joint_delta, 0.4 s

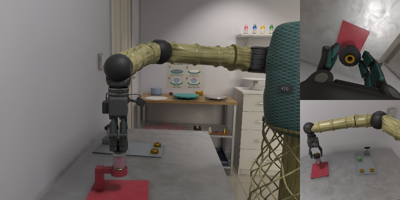R joints 95 27 78 69 97 83 -105, 930 -134 179, 0 -1 -100, 54 84 -1, 66. Torso joints 662. Camera 1332 584 448, -58 -80 -16, -81 59 1

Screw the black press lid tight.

R490503519502486506103500
